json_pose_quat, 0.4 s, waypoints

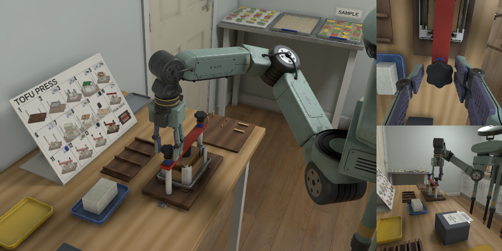R 660 59 180, 0 0 -100, -100 -8 0, 47. Base. Camera 234 796 802, 37 -76 -54, -89 -45 1
{"arm": {"position": [0.660, 0.059, 0.180], "rotation": [0.001, -0.736, 0.676, -0.001], "gripper": 0.047}, "base": [0.000, 0.000, 0.000]}

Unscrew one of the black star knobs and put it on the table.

{"arm": {"position": [0.660, 0.058, 0.180], "rotation": [0.001, -0.737, 0.676, -0.002], "gripper": 0.026}}
